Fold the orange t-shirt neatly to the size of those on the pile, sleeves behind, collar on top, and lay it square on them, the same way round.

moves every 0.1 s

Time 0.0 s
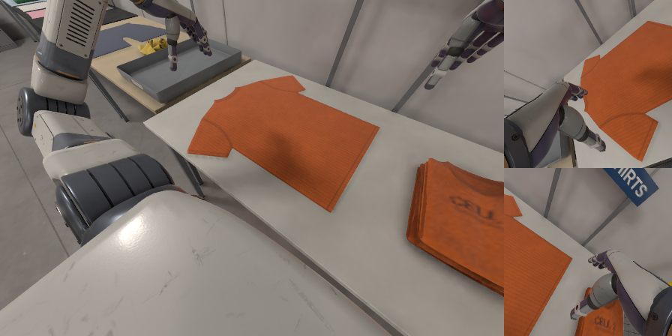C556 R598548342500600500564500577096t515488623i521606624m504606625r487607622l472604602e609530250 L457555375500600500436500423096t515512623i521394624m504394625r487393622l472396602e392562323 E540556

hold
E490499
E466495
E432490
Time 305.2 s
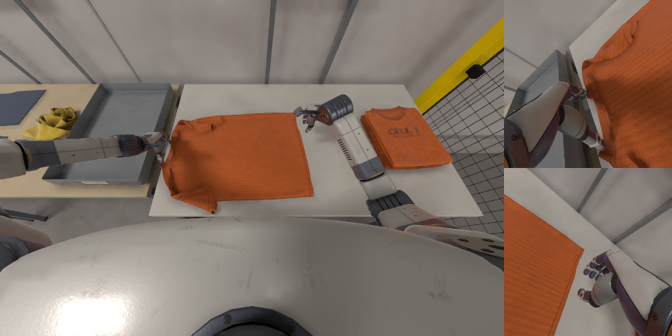C563 R557643370500600503501497600031t515524624i521569625m504570625r487570621l473572609e593617273 L397665356500600503499503400096t515511624i521396625m504396625r488395622l472397603e368562278 E500563

L499482503
L501481503e496492494
L504479503e496492494
L504481502e496495493
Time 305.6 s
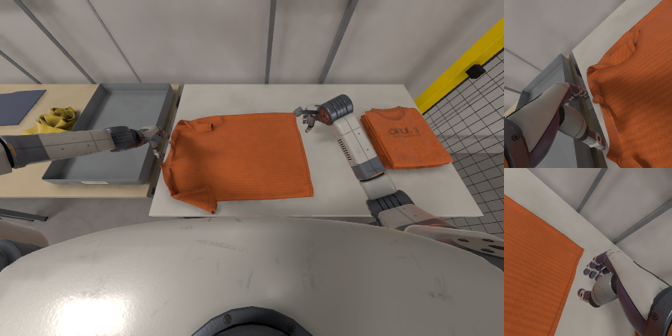C563 R557642370500600503501497600031t515524624i521569625m504570625r487570621l473572609e593617273 L398657357500600503500503400096t515511624i521396625m504396625r488395622l472397603e366558275 E500563

L503487501e497498494
Le499500498
hold
hold
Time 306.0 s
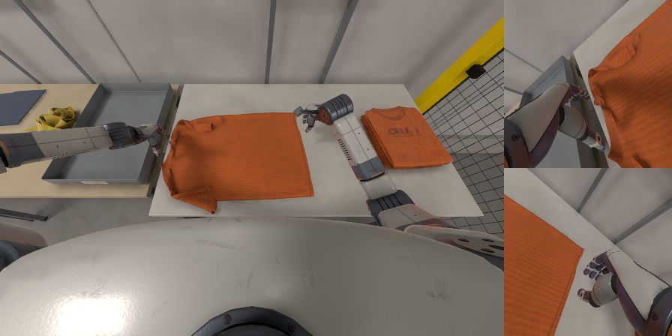C563 R557642370500600503501497600031t515524624i521569625m504570625r487570621l473572609e593617273 L398655357500600503500503400096t515511624i521396625m504396625r488395622l472397603e365557274 E500563

hold
R499500505 L504497505t500488501i500512501m500512500r500511500l500509504
R498500510 L509494509
R497501514 L513492513t500488500i500511500m500512500r500511500l500508504
R497501516 L515492514t499491499i500508499m500512500r500511500l501508503
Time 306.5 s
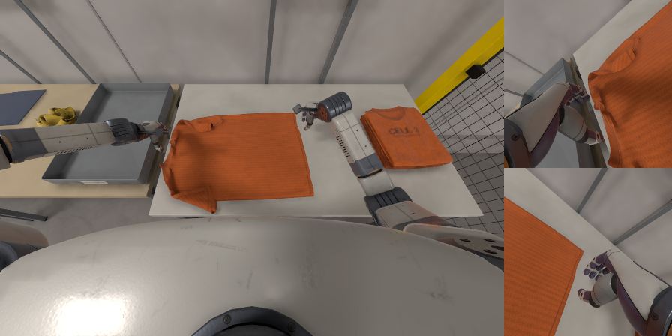C563 R557642374500600503501497600031t515524624i521569625m504570625r487570621l473572609e591617276 L402653360500600503500503400075t515498625i521409626m504408625r488406622l472405607e367557277 E500563

R497501518 L516491515t500489499i500509499m500512500r500511500l501511502
R496500520 L518490516t500488500i500510500m500512500r500511500l500508501
R496501521 L519489518t500494500i500505500m500505500r500504500l500505500
R496501523 L521489520t500496500i500505500m500503500r500505500l500505500
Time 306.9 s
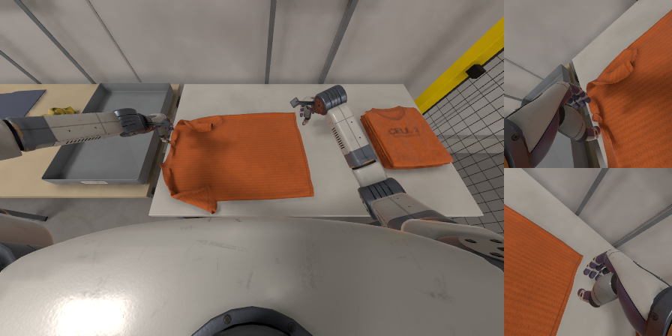C563 R555642382500600502501498600031t515524624i521569625m504570625r487570621l473572609e587615282 L408649366500600503500503400051t515486624i521419625m504421625r488418622l472416609e370556283 E500563

R496503524 L522490521i500501500r500504500
R496503525 L523492521t501490499i500506499m500504499
R496503525 L524493521t500497500i500502500m500501500e518496524
R496503525 L524494521t500489499i500507500m500503500
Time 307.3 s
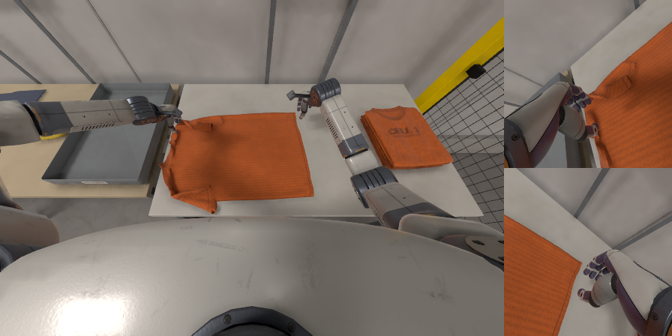C563 R554644391500600502501498600031t515524624i521569625m504570625r487570621l473572609e582612290 L418646375500600503500503400041t516480624i521424625m504424625r488422622l473420609e376555291 E500563

R496505525 L525495522500500500500t499504501i500499501m500499501
R496506524500499500500 L525498521m500499500
R496506523 L524500520
R496506522 L523501519
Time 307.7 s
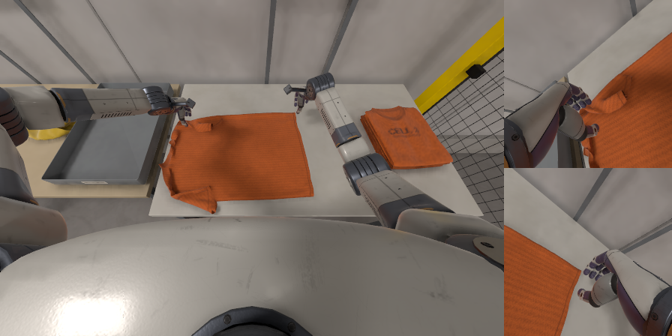C563 R552646401500600502500498600031t515524624i521569625m504570625r487570621l473572609e576607297 L428645383500600502500502400045t515483625i521423626m504423625r488422622l473420609e384555300 E500563

R497506521 L522502519
R498505520 L522502518
R498505518 L520503516
R498506516 L518503514e519501513
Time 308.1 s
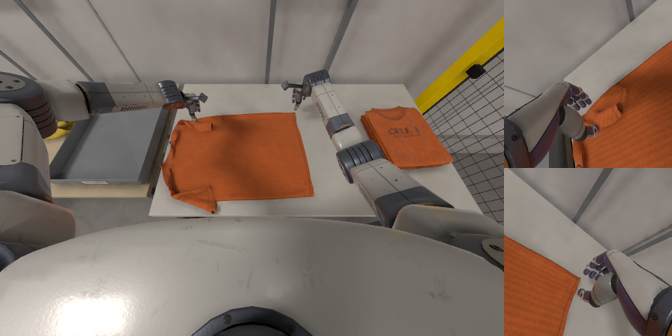C563 R551648409500600502500498600031t515524624i521569625m504570625r487570621l473572609e570601304 L437646390500600502500502400046t515483625i521423626m504423625r488422622l473420609e392557307 E500563

R497505514 L515502512
R498503512 L513501510
R499502507 L508502506
R500501503
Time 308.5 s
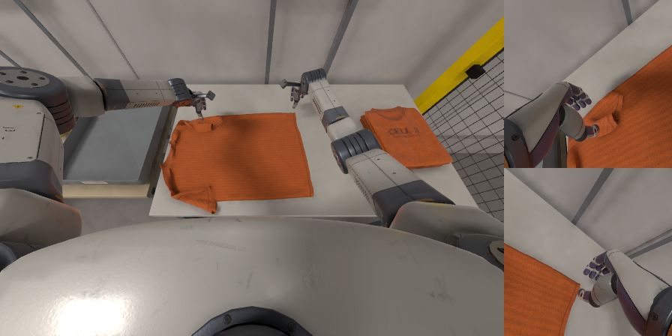C564 R550650414500600502500498600031t515524624i521569625m504570625r487570621l473572609e566597308 L442647394500600502500502400046t515483625i521423626m504423625r488422622l473420609e398558310 E500563

hold
hold
hold
R500503500e502504499 L500502500e500502500
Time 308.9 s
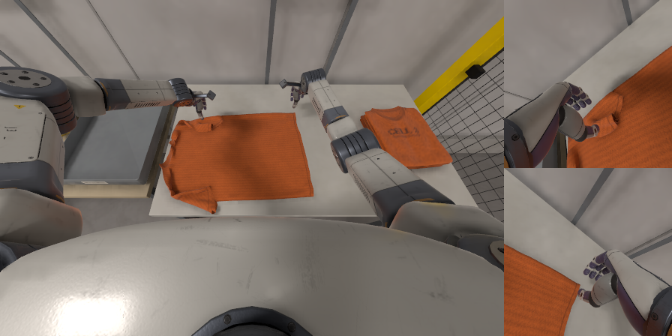C563 R550650414500600502500498600031t515524624i521569625m504570625r487570621l473572609e566596308 L442647395500600502500502400046t515483625i521423626m504423625r488422622l473420609e398558311 E500563

R500509500e502510500 L500509500e500508500
R500517500e501518500 L500517500e500517500
R500524500e500523500 L500524500e500523500
R500527500e499525500 L499527500e500526500
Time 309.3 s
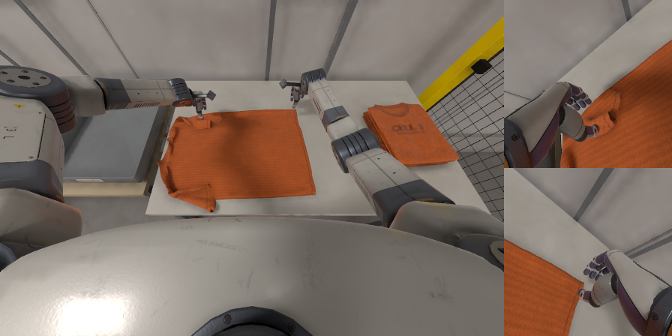C563 R550651414500600502500498600031t515524624i521569625m504570625r487570621l473572609e566595308 L442647394500600502500502400046t515483625i521423626m504423625r488422622l473420609e398557311 E500563

R500525500e500524500 L500525500e500524500
R500517500e501520500 L500517500e499519500
R500508500e501512500 L500508500
hold
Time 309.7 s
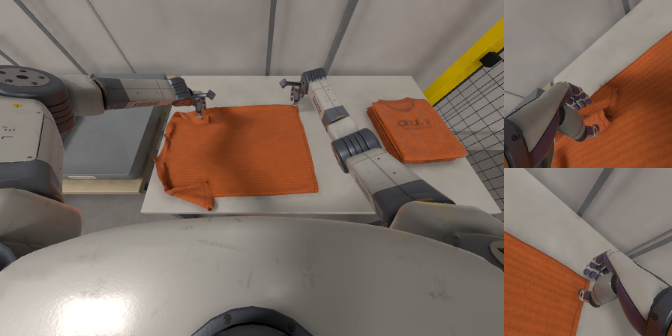C564 R550650414500600502500498600031t515524624i521569625m504570625r487570621l473572609e566596308 L442646394500600502500502400046t515483625i521423626m504423625r488422622l473420609e398558310 E500563

hold
hold
hold
hold
R500504500 L500504500
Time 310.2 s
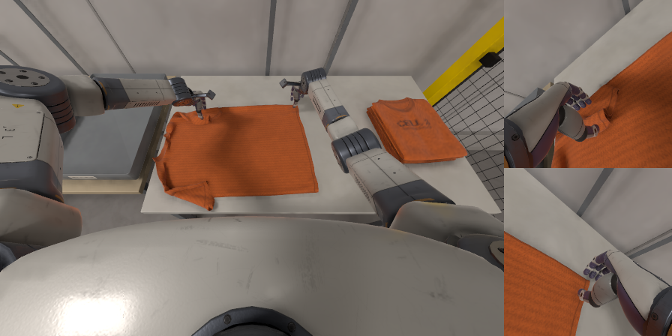C563 R550650414500600502500498600031t515524624i521569625m504570625r487570621l473572609e566596308 L442646394500600502500502400046t515483625i521423626m504423625r488422622l473420609e398558310 E500563

R500506500 L500508499
R500509500 L500512498
R500510500 L500514498
R500511500 L500516499
